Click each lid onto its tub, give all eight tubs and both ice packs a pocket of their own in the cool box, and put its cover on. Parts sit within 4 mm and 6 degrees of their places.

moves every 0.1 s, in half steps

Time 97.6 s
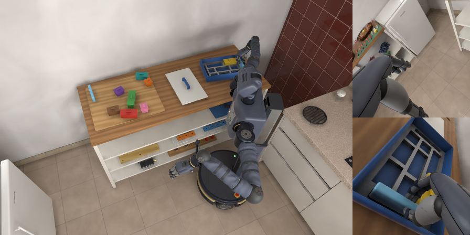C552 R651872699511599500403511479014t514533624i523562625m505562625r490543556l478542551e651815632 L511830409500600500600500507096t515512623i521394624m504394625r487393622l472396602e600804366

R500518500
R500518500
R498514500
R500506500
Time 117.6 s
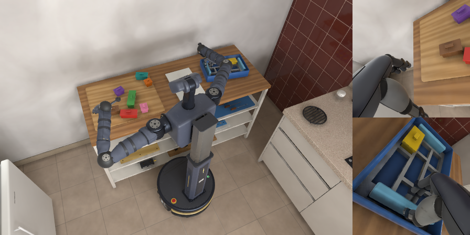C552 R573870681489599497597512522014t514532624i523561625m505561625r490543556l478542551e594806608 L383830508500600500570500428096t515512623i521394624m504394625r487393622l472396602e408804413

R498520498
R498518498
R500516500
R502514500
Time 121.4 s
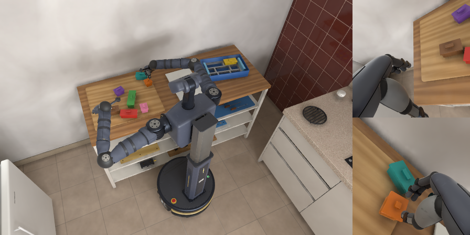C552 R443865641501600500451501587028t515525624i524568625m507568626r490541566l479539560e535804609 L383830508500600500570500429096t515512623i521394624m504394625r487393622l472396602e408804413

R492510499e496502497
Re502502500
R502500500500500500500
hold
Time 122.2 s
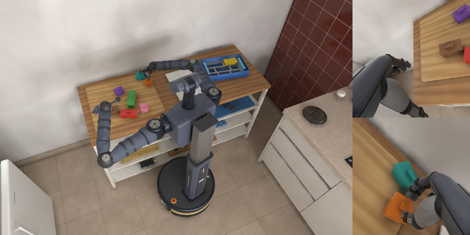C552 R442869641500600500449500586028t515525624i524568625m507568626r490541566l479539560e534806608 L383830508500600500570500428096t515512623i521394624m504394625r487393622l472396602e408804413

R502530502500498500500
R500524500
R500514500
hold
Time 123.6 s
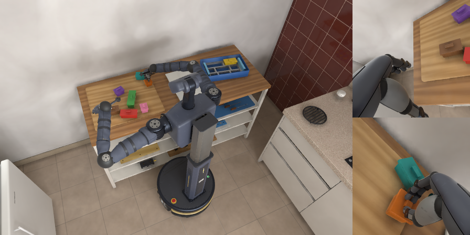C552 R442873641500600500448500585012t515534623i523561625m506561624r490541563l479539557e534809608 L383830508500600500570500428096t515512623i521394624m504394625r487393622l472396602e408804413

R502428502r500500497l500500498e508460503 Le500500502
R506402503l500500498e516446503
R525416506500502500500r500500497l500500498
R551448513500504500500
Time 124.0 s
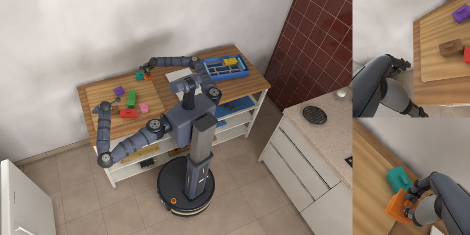C552 R445857642500600500448500586012t515534623i523561625m506561625r491541560l479540554e538800609 L383830508500600500570500429096t515512623i521394624m504394625r487393622l472396602e408804413

R583476526500506500500r499501497l500501498
R608494533498506500500e598490519
R622500537498508500500e611494513
R626498537500508500500t500509498r500501499l500501498e615500505
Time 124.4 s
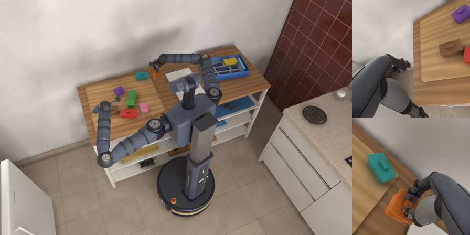C552 R466854648500600500453500588012t515534623i523561625m506561625r490541557l478541552e558797613 L383830508500600500570500428096t515512623i521394624m504394625r487393622l472396602e408804413

R628500536500508500500e614500497
R628500536500508500500
R627500538498508498500
R626498537498508498500
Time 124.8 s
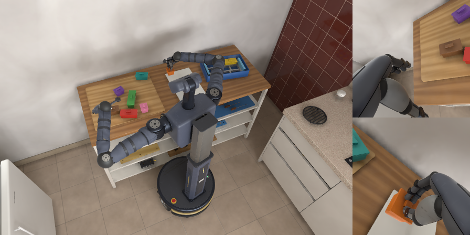C552 R494854656500600500458500591012t515534624i523561625m506561625r490542556l478542551e582799611 L383830508500600500570500428096t515512623i521394624m504394625r487393622l472396602e408804413

R626498537500508500500e592506471
R627500538500508500500e587504466
R627500538500510500500e584510461
R626500537500510500500e576514460
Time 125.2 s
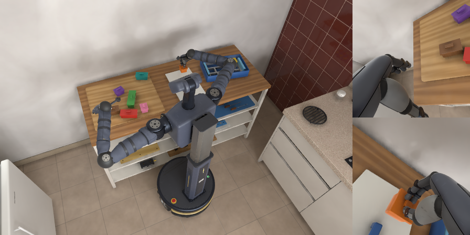C552 R522854665500600500464500593012t515534624i523561625m506561625r490542556l478542551e602800604 L383830508500600500570500428096t515512623i521394624m504394625r487393622l472396602e408804413

R627500538500508498500e568512459
R627500538500508498500e560508457
R626500537500508500500
R626498537500508500500
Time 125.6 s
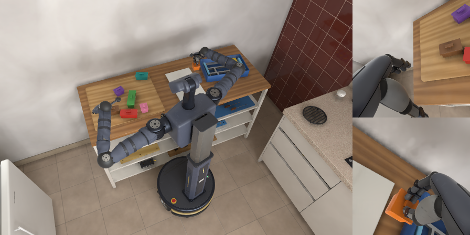C552 R546854672500600500470500595012t515534624i523561625m506561625r490542556l478542551e616803595 L383830508500600500570500428096t515512623i521394624m504394625r487393622l472396602e408804413

R626498537500508500500
R624500535500508500500
R610502533500508500500
R591506528500508498500
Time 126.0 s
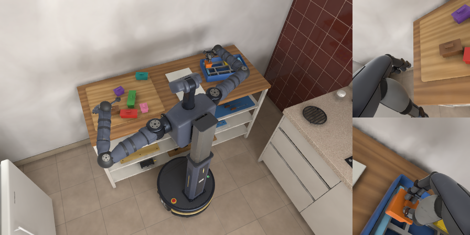C552 R576854681500600500476500597012t515534624i523561625m506561625r490542556l478542551e623805588 L383830508500600500570500428096t515512623i521394624m504394625r487393622l472396602e408804413

R556512518i500496499m500495498r500501499
R529518507
R510512502
hold
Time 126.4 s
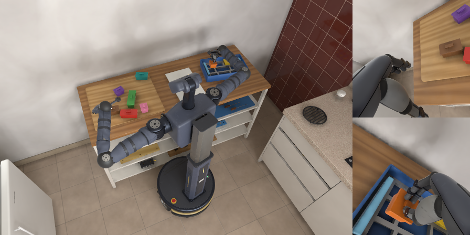C552 R584857683500600500478500597012t515534624i524561625m506561625r490543556l478542550e624805587 L383830508500600500570500428096t515512623i521394624m504394625r487393622l472396602e408804413

hold
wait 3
R498500500
hold
hold
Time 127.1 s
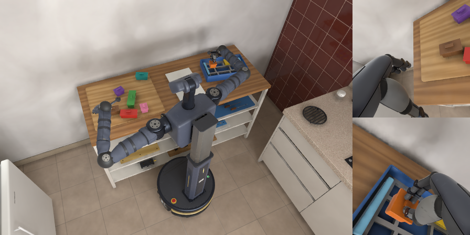C552 R584857683501600500478500597012t515534624i524561625m506561625r490543556l478542550e623805587 L383830508500600500570500428096t515512623i521394624m504394625r487393622l472396602e408804413

hold
R498520498502498498500
R497544495505496495500
R499552496503496494500
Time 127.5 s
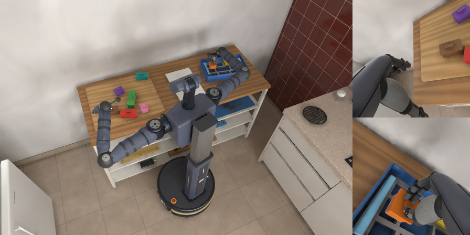C552 R583860683502600501477499597012t515534624i524561625m506561625r490543556l478542550e624806587 L383830508500600500570500428096t515512623i521394624m504394625r487393622l472396602e408804413

R500546498
R500534500
R500524500
R500520500
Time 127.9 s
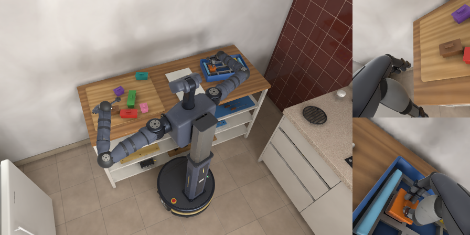C552 R583869683503600502475499597012t515534624i524561625m506561625r490543556l478542550e623807588 L383830508500600500570500428096t515512623i521394624m504394625r487393622l472396602e408804413

R500520500
R500518500
R500516500
hold
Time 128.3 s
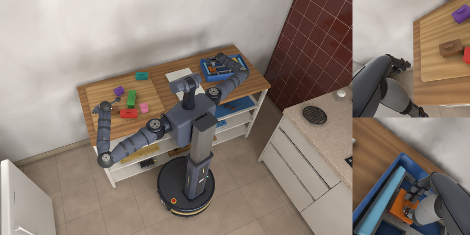C552 R583874683503600502475499597012t515534624i524561625m506561625r490543556l478542550e622807589 L383830508500600500570500428096t515512623i521394624m504394625r487393622l472396602e408804413

R500502498
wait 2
Rt501505499i499498500m500497499
Rt500499500i500499500m500499500
R500498500t500498500i500501500m500501500
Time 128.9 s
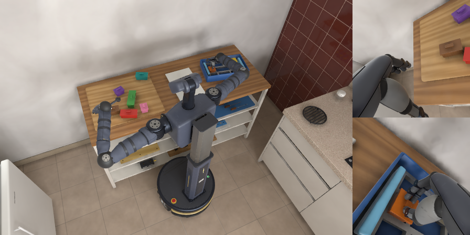C552 R583874683503600502475499597012t515534624i524562625m506561625r490543556l478542550e622807589 L383830508500600500570500428096t515512623i521394624m504394625r487393622l472396602e408804413

R500492500t500497500i500503500m500503500
R500478498t500497500i500504500m500504500
R495464495500498500500t500494500i500505500m500505500r500499502l500499501
R479458482500492500500m500504500r500497503l501498505
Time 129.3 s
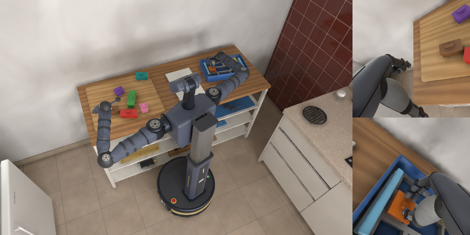C552 R583870683503600502475499597021t515529624i524566625m506566625r490543556l478542551e623807588 L383830508500600500570500428096t515512623i521394624m504394625r487393622l472396602e408804413

R459460467500486500500r500498506l500499504
R430476446500478500500i500501500r500499504l501498504
R408492430498472500500t500499500l501499504
R396500419498468500500r500500502l501499504
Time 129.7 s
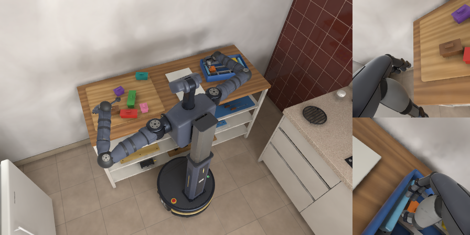C552 R569864672503600502460499592027t515526624i524568625m506568625r490540562l479539556e626806585 L383830508500600500570500428096t515512623i521394624m504394625r487393622l472396602e408804413

R392500417498466502500r500500502
R393500415498464502500r500500502
R393500415498464500500r500500502l500500501
R391500415498466500500r500500502e478490525 Le500502500
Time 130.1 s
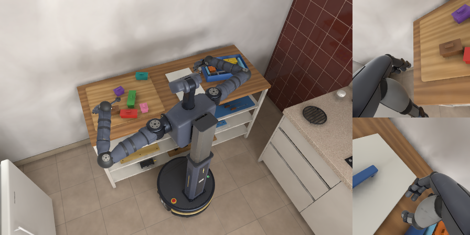C552 R546864653503600502438500578027t515526624i524568625m506568625r490540564l479539559e624806586 L383830508500600500570500428096t515512623i521394624m504394625r487393622l472396602e408804413

R391500415496466501500r500500502e470490531
R392500417498466502500e463490536 Le500504500
R392502417498466502500e455492541
R392498417498466502500e442492545
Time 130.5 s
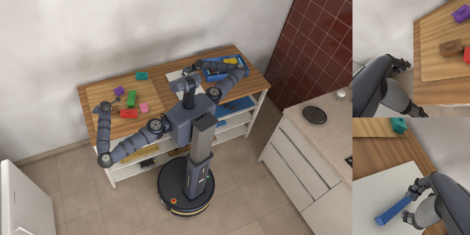C552 R522864635502600502420501560027t515526624i524568625m506568625r490540566l479539560e616804594 L383830508500600500570500429096t515512623i521394624m504394625r487393622l472396602e407805413

R393500415498464500500e435494548
R393500415498464500500e461496528 Le503490496
R393500415498466502500e417492547
R390502417498466502500e401488548
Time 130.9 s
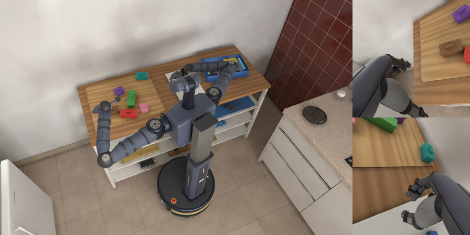C552 R499864616501600501407501537027t515526624i524568625m506568625r490540566l479539560e600803605 L383830508500600500570500428096t515512623i521394624m504394625r487393622l472396602e408804413

R390500417500466500500e393492543
R392500417498466502500e389496534
R392500417498466502500e386500525
R393498415500466502500e382498516 Le500504502
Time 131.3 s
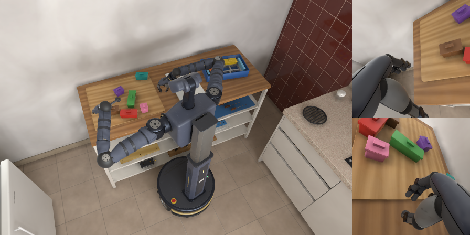C552 R475865598501600500401501511027t515526624i524568625m506568625r490540566l479539560e576802613 L383830508500600500570500429096t515512623i521394624m504394625r487393622l472396602e408804413

R395498415500466502500e381500508
R394498417500466502500e375502497
R396502418500466502500e376504487
R405500425500470502500
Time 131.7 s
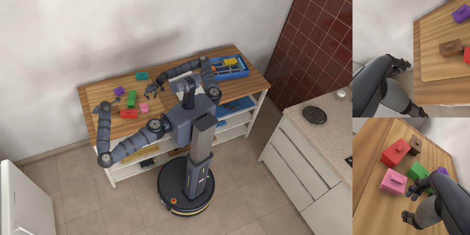C552 R452864579501600500401501485027t515526624i524568625m506568625r490540566l479539560e549802612 L383830508500600500570500429096t515512623i521394624m504394625r487393622l472396602e408804413

R421502438500476502500
R450508459498484502500
R475512480500492502500
R493508495500496502500
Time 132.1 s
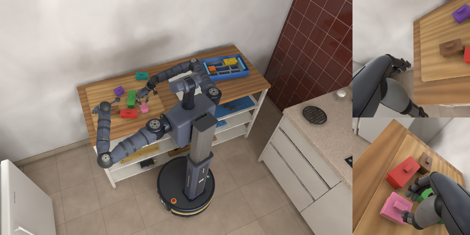C552 R439866569500600500404500473027t515526624i524568625m506568625r490540566l479539560e535804609 L383830508500600500570500428096t515512623i521394624m504394625r487393622l472396602e408804413

hold
hold
R500500500
hold
hold
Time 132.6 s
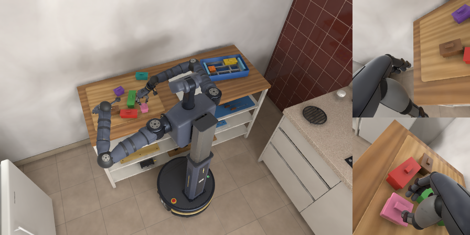C552 R439866569500600500404500472027t515526624i524568625m506568625r490540566l479539560e534805609 L383830508500600500570500428096t515512623i521394624m504394625r487393622l472396602e408804413

R502500502
hold
hold
hold
R502512500
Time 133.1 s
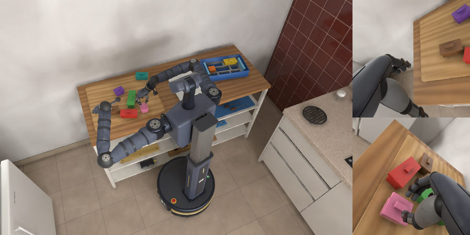C552 R439866569500600500404500472027t515526624i524568625m506568625r490540566l479539560e535805609 L383830508500600500570500428096t515512623i521394624m504394625r487393622l472396602e408804413

R502524500
R502532500
R500532500
R500524500
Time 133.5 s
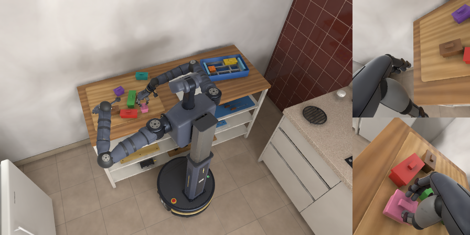C552 R439873569500600500404500472027t515526624i524568625m506568625r490540566l479539560e534808608 L383830508500600500570500428096t515512623i521394624m504394625r487393622l472396602e408804413

R500514500
hold
R502504500
hold
hold
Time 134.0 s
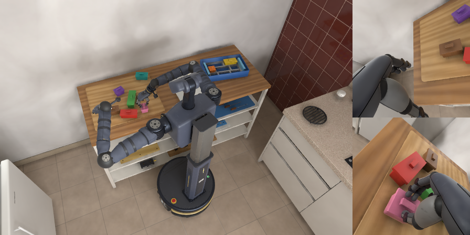C552 R439874569500600500404500472027t515526624i524568625m506568625r490540566l479539560e534809608 L383830508500600500570500428096t515512623i521394624m504394625r487393622l472396602e408804413

Rt500507500i500492500m500492500
Rt500511500i500489500m500489500
Rt500507500i500494500m500496500
Rt501511497i499496498m499496498r500500499l500500499
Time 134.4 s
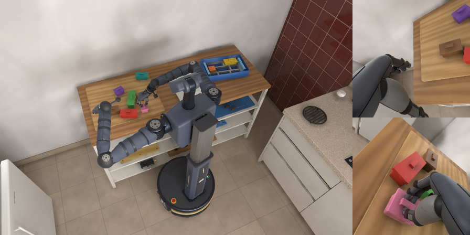C552 R440874569500600500404500472014t515532625i524561626m507561626r490540566l479539560e534809608 L383830508500600500570500428096t515512623i521394624m504394625r487393622l472396602e408804413

Rt502519492i498492496m499492495r500500497l501500497
R500504500t503526489i497488495m499488494
R500494500t503524490r500500497l501501497e498490500
R500478500t503524490i498487495m500488494r500500497l501500497
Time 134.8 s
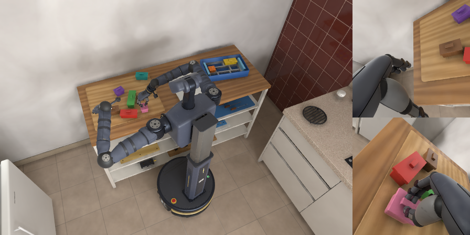C552 R440873569500600500404500472010t515535623i523560625m506560624r490540562l479539556e534809608 L383830508500600500570500428096t515512623i521394624m504394625r487393622l472396602e408804413

R500446500t503524490i499486495m500487494r500500497l500500498
R502410502r500500497l500500498
R515406509500504500500
R533432520500510498500i497488496r500501497l500501498e537452508
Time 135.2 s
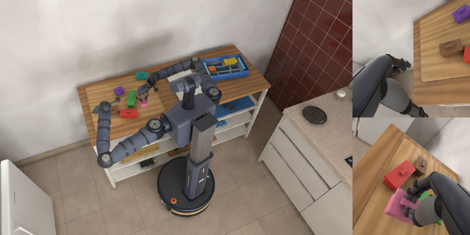C552 R442857571500600500403500474010t515534623i524559625m507560624r491540559l479539553e537801609 L383830508500600500570500428096t515512623i521394624m504394625r487393622l472396602e408804413

R558466538500520498500
R586486557500528500500
R604496568500532500500i498487495r499501499l500501499
R612500572500534500500
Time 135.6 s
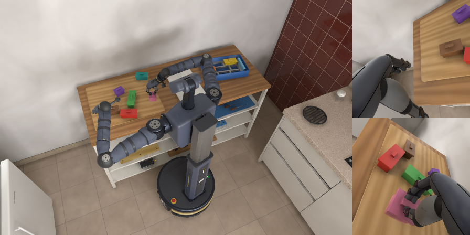C552 R461854583500600500400500495010t515534623i523560625m507560624r490541557l479541552e556796613 L383830508500600500570500428096t515512623i521394624m504394625r487393622l472396602e408805413

R614500572500534500500e628498497
R612500572500534500500m499488495r500501499l500501499e628500487
R610500571500534498500e626504477
R612502572500536498500e621508466
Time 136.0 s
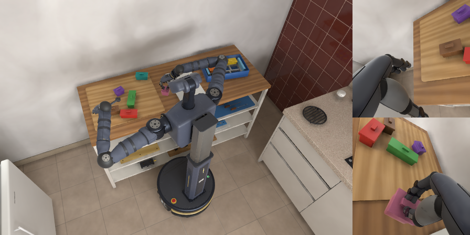C552 R485854599500600500402500521010t515534623i523560625m507560625r490542556l478542551e585797610 L383831508500600500570500428096t515512623i521394624m504394625r487393622l472396602e408804413

R612500572500536498500e617514457 Le500498500
R612498572500534498500e612514450
R614500572500534498500
R611500574500534500500
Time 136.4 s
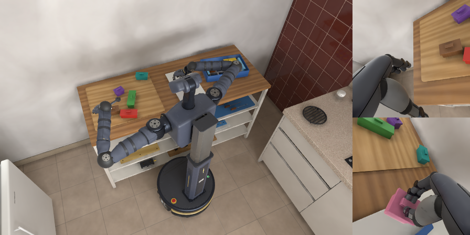C552 R510854615500600500411500546010t515534623i523560625m507560625r490542556l478542551e609801599 L383830508500600500570500428096t515512623i521394624m504394625r487393622l472396602e408803413

R611498574500536500500
R611500574500536498500
R610500571500534498500
R612500572500534498500
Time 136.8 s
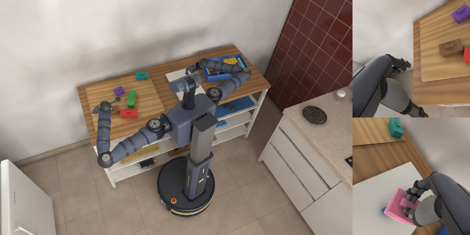C552 R534854631500600500427500568010t515534623i523560625m507560625r490542556l478542551e625805586 L383830508500600500570500428096t515512623i521394624m504394625r487393622l472396602e408804413

R612498572500536500500
R611498574500536500500
R611500574500534498500e522510465
R611500574500534498500e515514470
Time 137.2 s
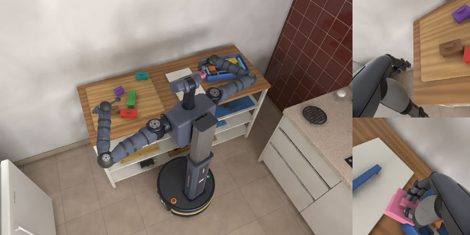C552 R558854647500600500447500585010t515534623i523560625m507560625r490542556l478542551e633807576 L383830508500600500570500428096t515512623i521394624m504394625r487393622l472396602e408804413

R610500571500536500500
R610498571500536500500
R604500566500532498500
R590504558502528498500
